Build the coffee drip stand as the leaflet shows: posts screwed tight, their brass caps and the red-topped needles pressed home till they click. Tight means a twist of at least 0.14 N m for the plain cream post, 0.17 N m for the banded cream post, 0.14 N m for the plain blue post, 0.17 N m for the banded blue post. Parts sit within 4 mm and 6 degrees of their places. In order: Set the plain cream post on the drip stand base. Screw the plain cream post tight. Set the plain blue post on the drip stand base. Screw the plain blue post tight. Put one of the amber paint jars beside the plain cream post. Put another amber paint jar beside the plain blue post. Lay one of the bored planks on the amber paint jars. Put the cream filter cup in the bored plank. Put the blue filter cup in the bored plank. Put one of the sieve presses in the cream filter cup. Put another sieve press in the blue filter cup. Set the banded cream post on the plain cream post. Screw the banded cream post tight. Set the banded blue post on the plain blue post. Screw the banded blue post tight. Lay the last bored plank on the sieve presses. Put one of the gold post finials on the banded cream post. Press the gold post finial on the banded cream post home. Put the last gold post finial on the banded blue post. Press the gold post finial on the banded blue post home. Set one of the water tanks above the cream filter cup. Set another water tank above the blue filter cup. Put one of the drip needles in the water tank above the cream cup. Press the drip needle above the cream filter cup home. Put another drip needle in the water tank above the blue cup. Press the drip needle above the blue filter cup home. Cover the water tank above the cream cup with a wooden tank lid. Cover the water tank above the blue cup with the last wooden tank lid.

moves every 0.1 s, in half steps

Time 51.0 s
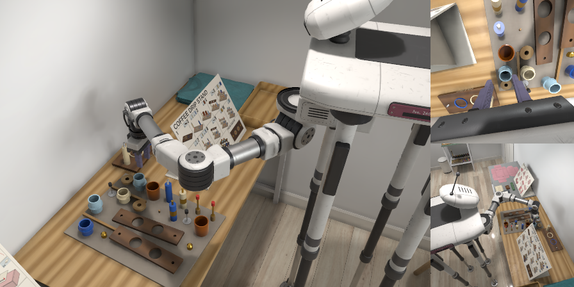C540 R435745514499600501464500407041e486683438

R590518438500476498500
R587520449500478498500
R572516463500484498500
R548512477500488498500
R525506486
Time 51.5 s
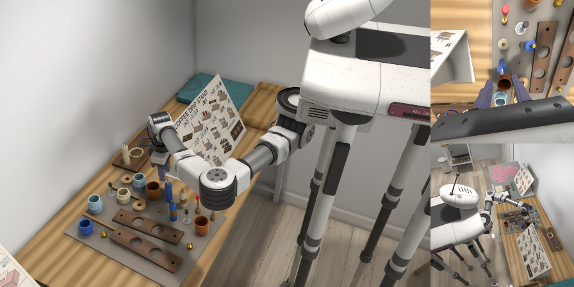C540 R454749502500600500480500402041e500683424

hold
R502502500
hold
hold
hold
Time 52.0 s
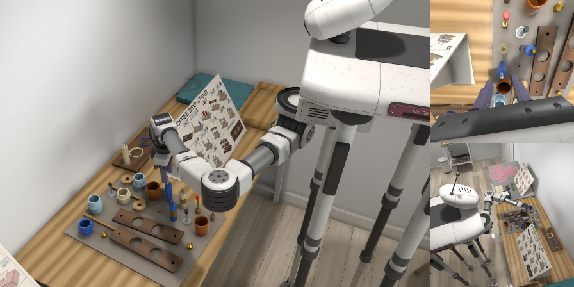C540 R455749502500600500481500402041e501683423

R502516501
R502534501
R502554501502498501500
R500562500
R500564500500500500500
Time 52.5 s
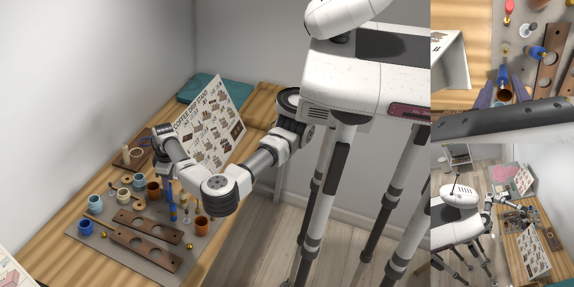C540 R456759502500600501482501402041e501688423

R500558500e497538505
R500544502e499530502
R500528500
R500512500
hold
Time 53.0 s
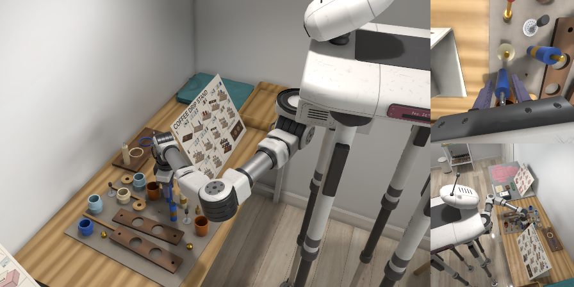C540 R456769502500600501481501402041e500694424

hold
R500500500500500500460
hold
hold
hold
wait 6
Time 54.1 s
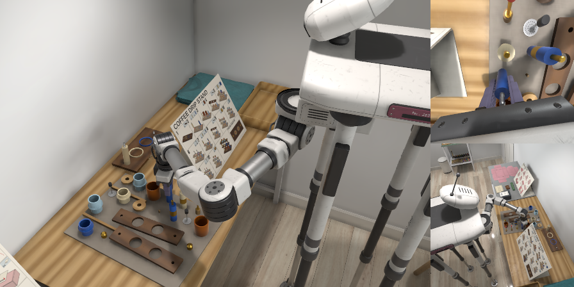C540 R456769502500600500481500402024e500694424

R500478500
R498452500
R494418501500498500500
R491398506500494500500
R477390518500486500500
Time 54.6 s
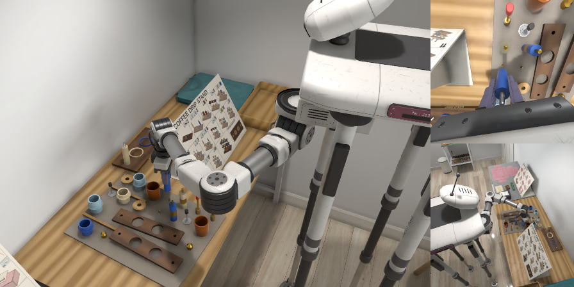C540 R455754502500600501483500401024e500686424

R462398531500476500500
R441422546500464500500
R426448562500454500500
R419476576500444500500
R421494586500438500500
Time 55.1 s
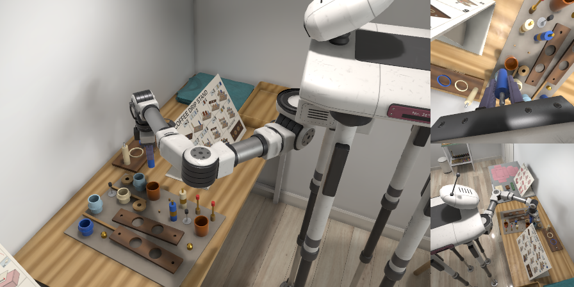C540 R438737517500600500522500402024e488677437

R434504597500434500500
R446506605500432502500
R460508610500432502500
R470508612500432502500e459512600
R481510615500432502500e466510602
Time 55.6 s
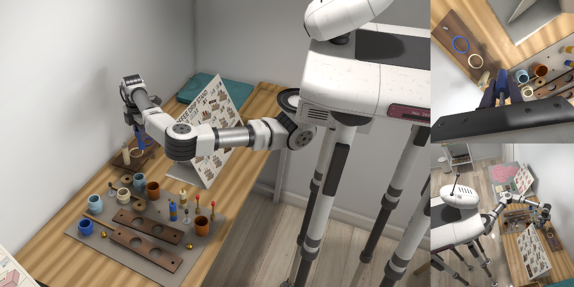C540 R427738544500600501573500431024e474677463

R490510615500430502500
R496512618500432502500
R501510619500432500500
R507510619500432500500
R509510619500432500500
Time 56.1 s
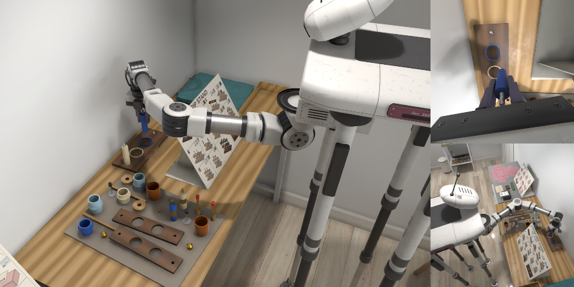C540 R427740574500600500599500484024e469679491

R512516616500434502500
R512524614500438502500
R510540598500446502500
R510552578500456502500
R506550544500472502500
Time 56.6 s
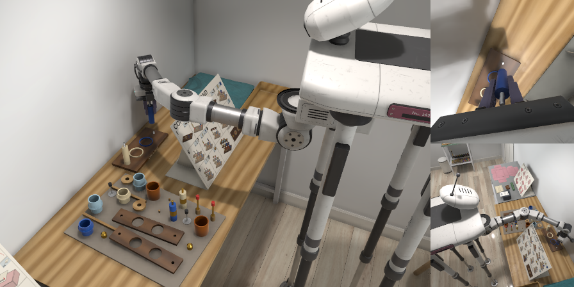C540 R429749599499600500595501531024e472684517

R503536520
hold
R500506500
hold
hold
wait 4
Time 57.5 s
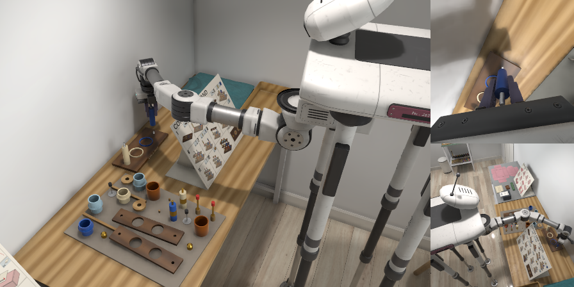C540 R429752600499600500594501533024e473686520

Re501476506
Re504456509
Re507452511
R500500500e507458515
Re509460514
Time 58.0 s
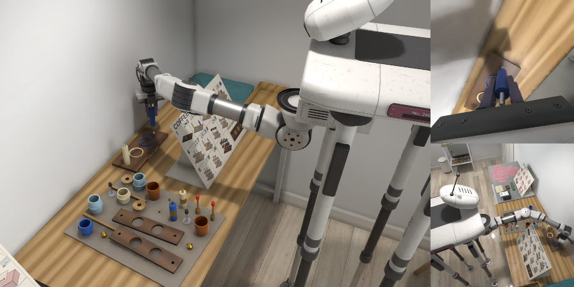C540 R429753600499600500594501533024e474678522

Re512458518
Re512466516
hold
hold
hold
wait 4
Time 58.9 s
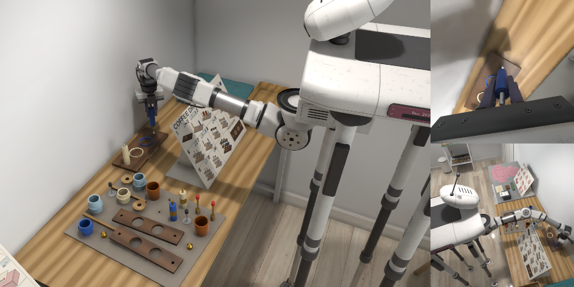C540 R429752600499600500594501533024e476671525

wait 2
R500512500500492498500
R502528500500484498500
R502542500500484498500
R500546500500488500500
R500538500
